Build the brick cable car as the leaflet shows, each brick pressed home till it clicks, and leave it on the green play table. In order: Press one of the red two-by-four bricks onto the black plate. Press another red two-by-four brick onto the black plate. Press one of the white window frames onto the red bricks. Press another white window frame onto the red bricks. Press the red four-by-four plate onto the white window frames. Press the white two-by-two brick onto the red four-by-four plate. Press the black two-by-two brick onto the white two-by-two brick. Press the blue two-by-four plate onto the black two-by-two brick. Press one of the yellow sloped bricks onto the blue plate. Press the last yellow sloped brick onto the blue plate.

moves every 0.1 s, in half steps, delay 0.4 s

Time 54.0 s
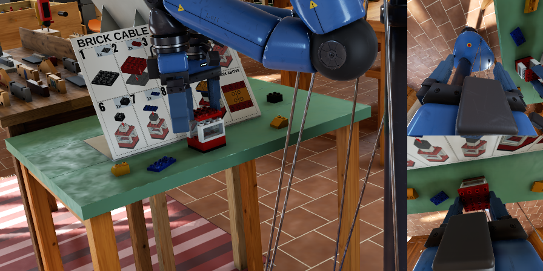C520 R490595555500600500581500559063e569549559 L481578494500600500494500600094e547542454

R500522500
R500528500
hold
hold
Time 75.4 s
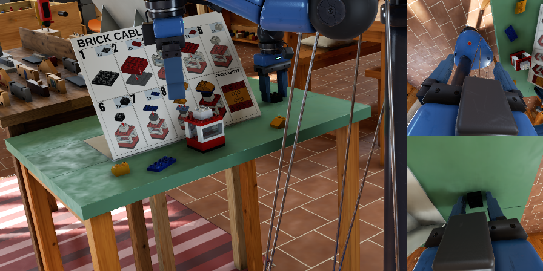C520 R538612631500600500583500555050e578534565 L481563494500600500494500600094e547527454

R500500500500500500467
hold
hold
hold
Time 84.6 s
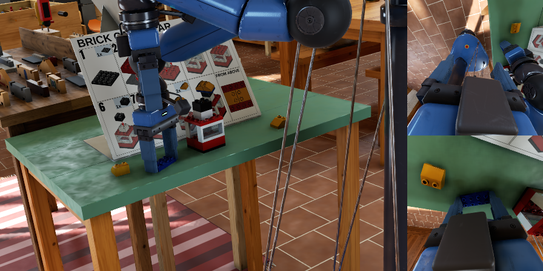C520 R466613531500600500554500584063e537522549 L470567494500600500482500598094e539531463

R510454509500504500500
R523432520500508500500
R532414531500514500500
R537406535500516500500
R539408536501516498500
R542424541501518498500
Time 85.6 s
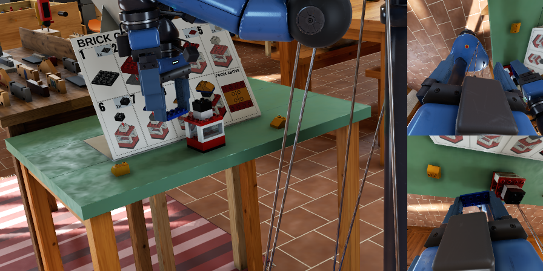C520 R476585542499600500567501575063e555531555 L470567494500600500482500598094e539531463

R531504528500514500500
R514502512
hold
R500500500
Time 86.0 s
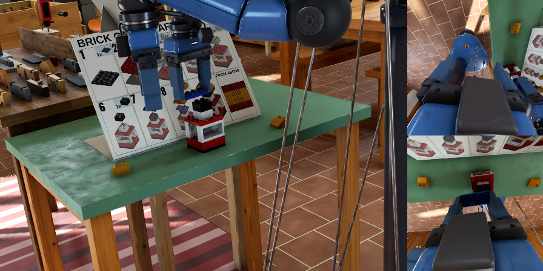C520 R487582552500600500578500563063e565533558 L470567494500600500482500598094e539531463

hold
hold
hold
R500500500
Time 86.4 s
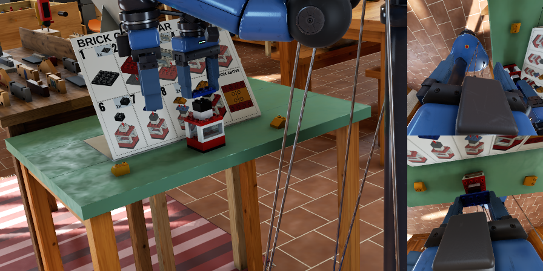C520 R489582555500600500580500559063e569534559 L470567494500600500482500598094e539531463

hold
hold
hold
hold
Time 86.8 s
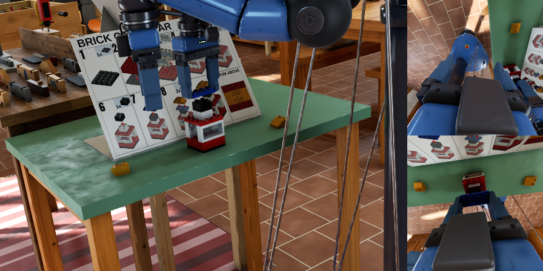C520 R490582555500600500580500559063e569534559 L470567494500600500482500598094e539531463

R501508498
R501514498
R501514498
R500512500
R500514500
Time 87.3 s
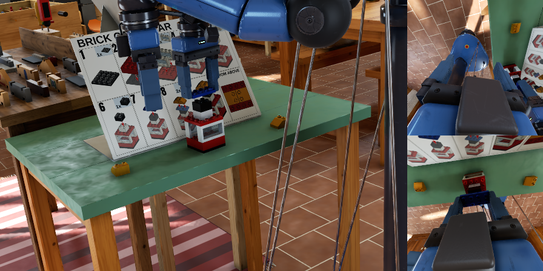C520 R489582555500600500580500559063e569534559 L470567494500600500482500598094e539531463

R500516500
R500520500
R500522500 L500500500
R500522500
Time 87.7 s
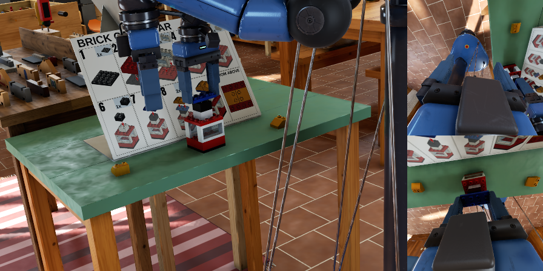C520 R490585554500600500580500560063e569534559 L470567494500600500482500598094e539531463

hold
hold
R500512500
R500502500500500500511
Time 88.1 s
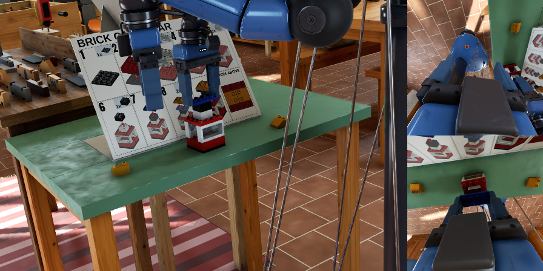C520 R490586554499600500580500559063e569533559 L470567494500600500482500598094e540531463

R500500500
hold
hold
hold
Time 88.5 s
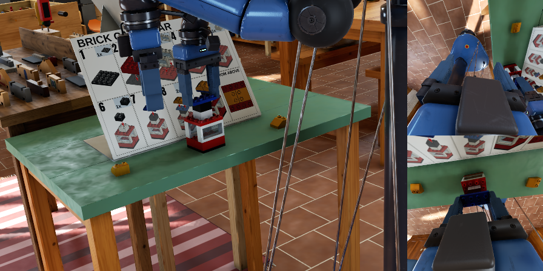C520 R490586554499600501580500559063e569534559 L470567494500600500482500598094e540531463

hold
R500496500
R502480501500498500500
R505464503500494500475
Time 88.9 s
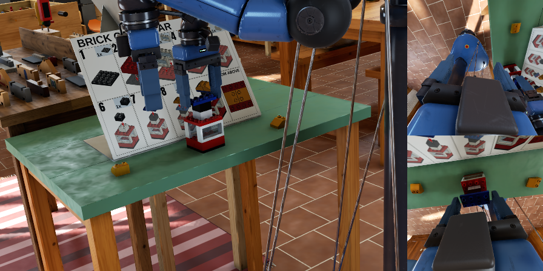C520 R489586554499600501580500560074e569534559 L470567494500600500482500598094e539531463

R521464512500480500500
R540472520500464500500
R558482529500446500500
R570492535501432498500
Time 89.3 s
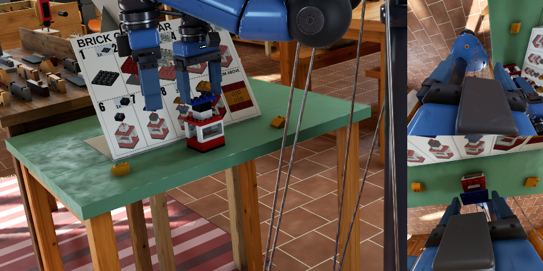C520 R490583555499600501580500560074e570534559 L470567494500600500482500598094e540531463

R572504536501430498500
R572518536501430498500
R572542536500428500500
R574564538500428500500
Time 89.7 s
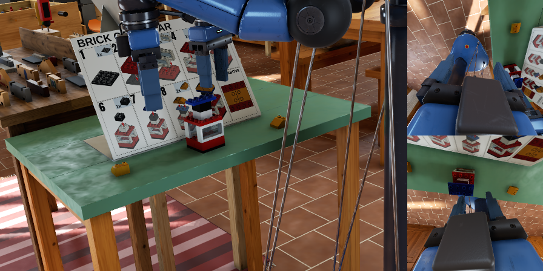C520 R502578561499600500550500587049e581534560 L470567494500600500482500598094e540531463

R575574539501428498500
R572574536501430498500
R561564531500440500500
R548552525502452501500
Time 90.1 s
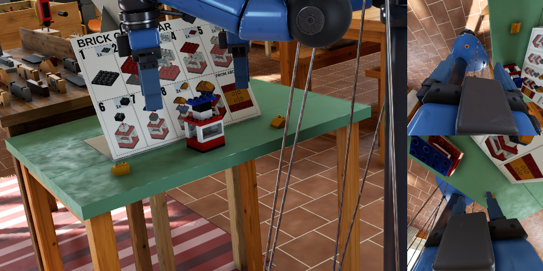C520 R516585568499600499504501600049e593533558 L470567494500600500482500598094e540531463

R532540517503468499500
R516528508503482499500
R505514503
R502504501500498500500
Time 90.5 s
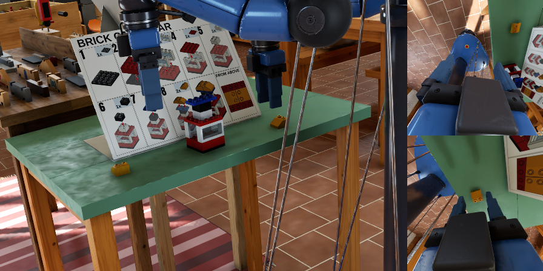C520 R532601576500600499454501589049e606530551 L470567494500600500482500598094e540531463

hold
hold
hold
R502520501500502500500
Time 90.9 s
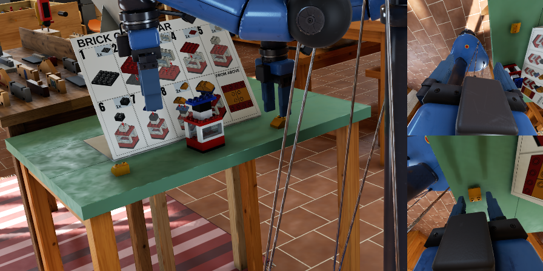C520 R534605577500600500446500584049e607530550 L470567494500600500482500598094e540531463

R504540501500504500500
R503534499
R502520501
hold
R500502500
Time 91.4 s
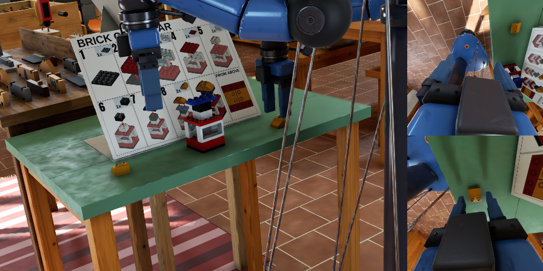C520 R534608577500600500447500585049e606530550 L470567494500600500482500598094e540531463

hold
R500500500500500500460
R500500500500500500460
R500498500500500500460
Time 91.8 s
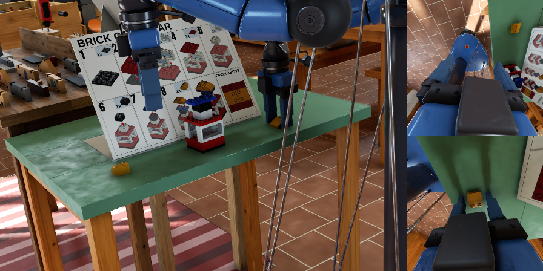C520 R534612578500600500448500585049e606530550 L470567494500600500482500598094e540531463

R500498500500500500460
hold
hold
hold
hold
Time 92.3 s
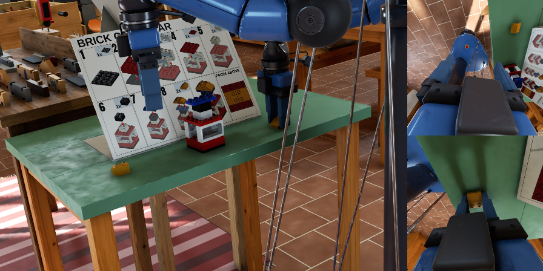C520 R534612578500600500448500585031e606530550 L470567494500600500482500598094e540531463

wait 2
R492480494
R479458488
R457442478500498500500
R437432467500496500500
R429430462498496499500
R428430464498496499500
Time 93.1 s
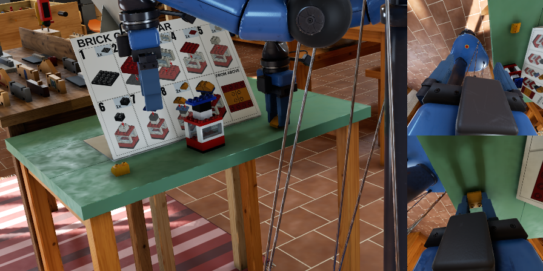C520 R533609577500600500448500585031e606530551 L470567494500600500482500598094e540531463

R428430464500496500500
R428432461500496500500
R424442459498496499500
R420454458498496499500
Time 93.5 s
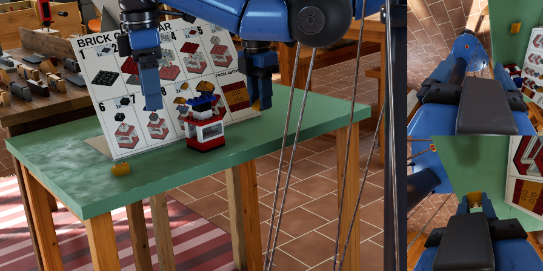C520 R522596571500600500446500584031e600532556 L470567494500600500482500598094e540531463

R417476459500496500500
R418496457499496502500
R437504467499496502500
R463504480
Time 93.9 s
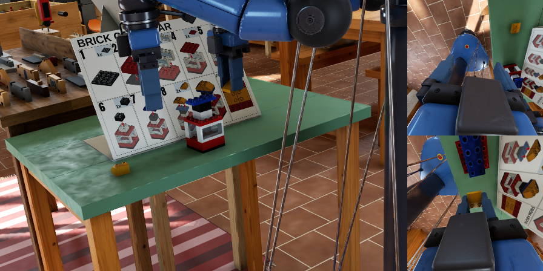C520 R503580561500600500443500582031e579534560 L470567494500600500482500598094e540531463

R484502492
R497500498
hold
hold
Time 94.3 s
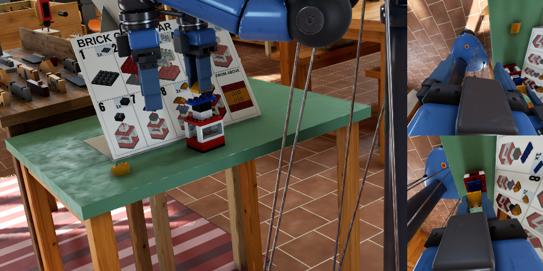C520 R488579553501600500441500581031e567533559 L470567494500600500482500598094e540531463

hold
hold
hold
hold
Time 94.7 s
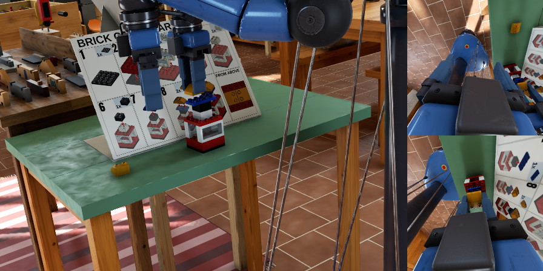C520 R486579552500600500441500581031e565533558 L470567494500600500482500598094e540531463

hold
hold
hold
R502500501
hold
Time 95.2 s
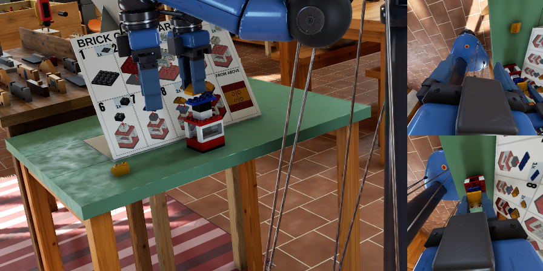C520 R486579552500600500441500581031e565533558 L470567494500600500482500598094e540531463

hold
R500498500
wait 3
R500500500
hold
hold
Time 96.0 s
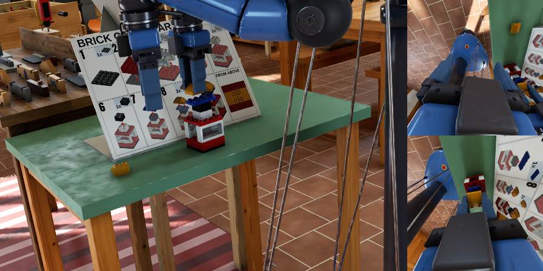C520 R486579552500600500441500581031e565533558 L470567494500600500482500598094e540531463

R500508500
R500516500
R500516500
R500512500
R502514501
R500516500
R502520501
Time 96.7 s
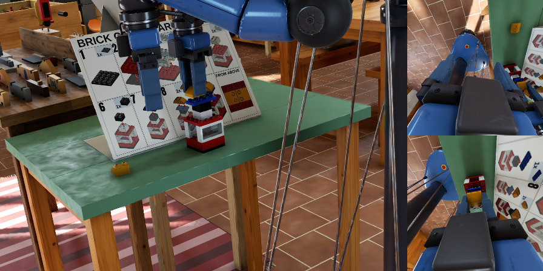C520 R486582552500600500441500581031e565533558 L470567494500600500482500598094e540531463

R502520501
hold
hold
hold
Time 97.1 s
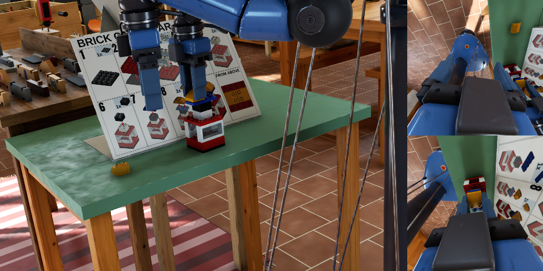C520 R486583552500600500441500581031e566533558 L470567494500600500482500598094e540531463

R502510501
R502502501500500500512
R502500501
hold
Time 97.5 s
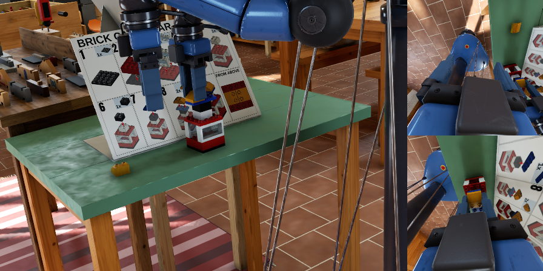C520 R486584552500600500441499581031e565533558 L470567494500600500482500598094e540531463

hold
R500498500
hold
R500496500 L499502502500502500460
